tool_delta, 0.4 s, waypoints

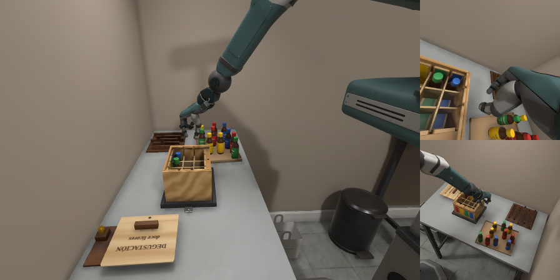R -77 305 705, 0 100 0, -88 0 47, 14, tips 15 26 124, 15 68 125, 6 43 74. Base. Camera 1254, 0 42 91, 100 1 0

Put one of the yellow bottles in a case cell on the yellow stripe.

R354487512500500525499t500500500i499500500m500500500 B500500500
